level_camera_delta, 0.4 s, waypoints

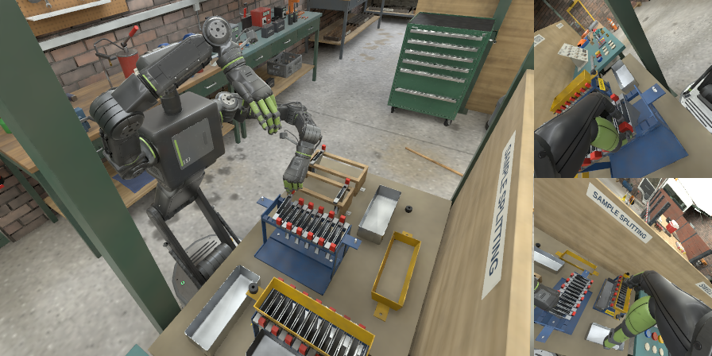R -38 400 680, 0 100 0, 77 0 -64, 96, tips 15 -12 123, 21 106 124, 4 106 125, -13 107 122, -28 104 102. L 58 787 810, 1 100 -1, 55 0 83, 3, tips 15 -33 124, 16 -58 126, 7 -45 62, -11 -43 56, -22 -42 51. Base. Camera 1024, -3 67 75, 100 5 0

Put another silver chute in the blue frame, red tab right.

R500500500500500500500t500500500 L499502499500498499497t501492498i502511496m500500500r500500500l501500501 B500500500
